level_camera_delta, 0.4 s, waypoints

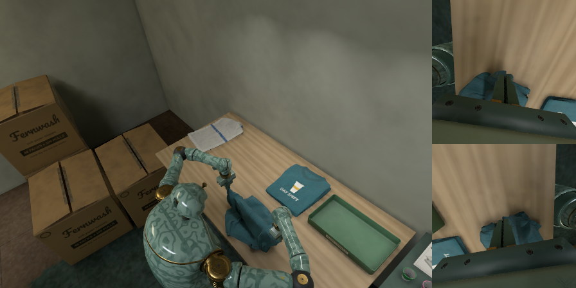R 142 1295 661, -2 100 0, -82 -1 -58, 2. L -115 1296 1014, -1 100 0, 82 1 57, 3. Base. Camera 1428, -10 67 74, 99 14 0

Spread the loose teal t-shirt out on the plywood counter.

R495512506500500499498 L498525508500501500497 B500500500
